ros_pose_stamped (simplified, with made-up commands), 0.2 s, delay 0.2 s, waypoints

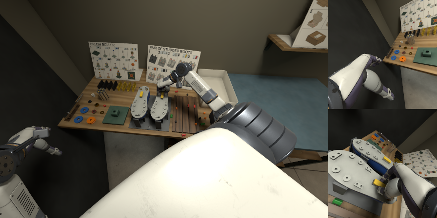R 503 -360 135, 4 5 -100, 71 70 6, 5, tips 15 33 124, 16 60 125, 7 45 63, -10 43 56, -22 42 51. L 497 198 253, 18 -9 -98, -98 -8 -18, 96, tips 15 12 123, 21 -106 124, 4 -106 125, -13 -107 122, -28 -104 102. Base. Head -40 54. Camera 106 -46 672, 45 -37 -81, -64 -77 0
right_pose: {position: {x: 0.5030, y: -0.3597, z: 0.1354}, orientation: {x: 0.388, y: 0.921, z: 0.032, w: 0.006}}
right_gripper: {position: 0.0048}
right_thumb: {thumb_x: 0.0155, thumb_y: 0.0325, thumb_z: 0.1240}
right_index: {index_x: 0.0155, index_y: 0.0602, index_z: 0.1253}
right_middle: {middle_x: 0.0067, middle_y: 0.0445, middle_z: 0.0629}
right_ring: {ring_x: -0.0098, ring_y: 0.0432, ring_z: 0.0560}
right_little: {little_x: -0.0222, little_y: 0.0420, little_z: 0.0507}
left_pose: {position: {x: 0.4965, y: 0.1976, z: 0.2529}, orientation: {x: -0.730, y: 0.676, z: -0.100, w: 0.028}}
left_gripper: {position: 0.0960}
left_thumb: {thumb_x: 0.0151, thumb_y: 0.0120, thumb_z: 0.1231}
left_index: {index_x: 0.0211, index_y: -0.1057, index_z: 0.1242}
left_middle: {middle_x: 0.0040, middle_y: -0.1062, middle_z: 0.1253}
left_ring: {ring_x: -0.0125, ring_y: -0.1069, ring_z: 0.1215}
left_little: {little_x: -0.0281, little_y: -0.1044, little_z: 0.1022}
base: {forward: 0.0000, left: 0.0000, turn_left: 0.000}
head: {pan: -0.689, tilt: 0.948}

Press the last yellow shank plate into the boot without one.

right_pose: {position: {x: 0.5035, y: -0.3593, z: 0.1329}, orientation: {x: 0.388, y: 0.921, z: 0.031, w: 0.006}}
right_gripper: {position: 0.0000}
right_thumb: {thumb_x: 0.0163, thumb_y: 0.0470, thumb_z: 0.1199}
right_index: {index_x: 0.0176, index_y: 0.0472, index_z: 0.1213}
right_middle: {middle_x: 0.0066, middle_y: 0.0435, middle_z: 0.0641}
right_ring: {ring_x: -0.0100, ring_y: 0.0426, ring_z: 0.0558}
right_little: {little_x: -0.0219, little_y: 0.0420, little_z: 0.0506}
left_pose: {position: {x: 0.4961, y: 0.1976, z: 0.2533}, orientation: {x: -0.729, y: 0.677, z: -0.096, w: 0.026}}
base: {forward: -0.0001, left: 0.0000, turn_left: 0.000}
head: {pan: -0.677, tilt: 0.948}
